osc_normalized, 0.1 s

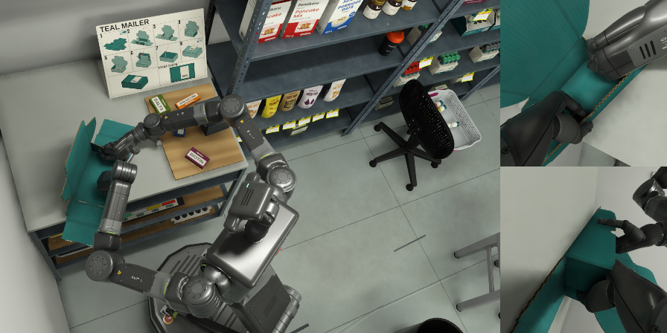R 629 -61 899, 82 35 -45, -40 92 0, 0, tips 16 39 123, 24 52 124, 9 51 125, -10 43 56, -22 42 51. L 492 24 892, -32 -7 -95, -92 -20 32, 0, tips 21 -41 123, 24 -58 128, 5 -52 114, -12 -46 113, -21 -40 96. Base. Camera 29 537 2620, 6 -46 -88, -82 -53 22

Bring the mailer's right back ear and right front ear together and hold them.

[-0.004, 0.005, -0.003, 0.000, 0.000, 0.000, 0.99, 0.000, 0.000, 0.000, 0.000, 0.000, 0.000, 0.000, 0.000, 0.000, 0.000, 0.000, 0.000, 0.000, 0.000, 0.000, 0.000, 0.000, 0.000, 0.000, 0.000, 0.000, 1.00, 0.000, 0.000, 0.000, 0.000, 0.000, 0.000, 0.000, 0.000, 0.000, 0.000, 0.000, 0.000, 0.000, 0.000, 0.000, 0.000, 0.000, 0.000]
